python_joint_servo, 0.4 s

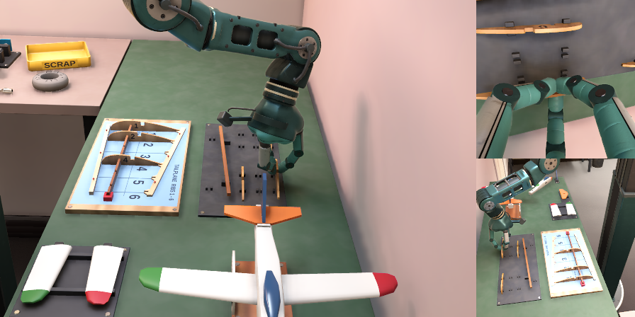R joints -31 30 46 -12 -98 -39, 441 229 37, 2 27 -96, 36 90 26, 0, tips 0 -6 151, 6 3 151, -9 5 152. Torso joints 834. Base. Camera 506 -755 598, -12 87 -49, 99 16 4
arm.servo_j([-0.543, 0.525, 0.795, -0.208, -1.715, -0.674])
arm.gripper.move(0.000)
arm.move_thumb(0.000, -0.006, 0.151)
arm.move_index(0.006, 0.003, 0.151)
arm.move_middle(-0.009, 0.005, 0.152)
torso.move(0.834)
base.move(0.000, 0.000, 0.000)

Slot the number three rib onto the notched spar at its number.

arm.servo_j([-0.566, 0.439, 1.044, -0.233, -1.864, -0.765])
arm.gripper.move(0.026)
arm.move_thumb(0.000, 0.014, 0.137)
arm.move_index(-0.022, -0.012, 0.128)
arm.move_middle(0.021, -0.012, 0.128)
